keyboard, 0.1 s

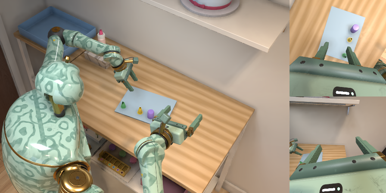R 154 882 728, 56 11 82, 81 -26 -52, 110. L -24 1203 1178, 47 88 -4, -28 11 -95, 57. Base. Camera 1345, 2 74 67, 100 -3 0

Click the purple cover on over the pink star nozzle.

L> d11 f8 s19 k1 q2 l1
